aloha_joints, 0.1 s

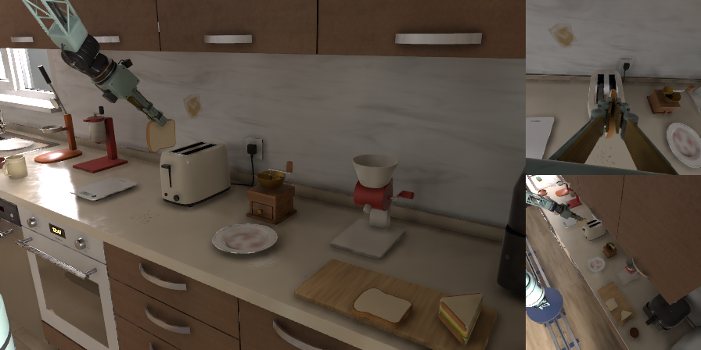R joints -26 22 114 101 -25 -75, 841 243 333, 69 -12 -71, -16 -99 1, 7. Torso joints 171. Base. Camera -175 -943 636, 76 56 -32, 59 -81 -2
[-0.458, 0.388, 1.995, 1.758, -0.438, -1.312, 0.04, 0.171, 0.000, 0.000, 0.000]

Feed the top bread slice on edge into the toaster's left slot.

[-0.437, 0.430, 1.923, 1.766, -0.371, -1.387, 0.05, 0.171, 0.000, 0.000, 0.000]
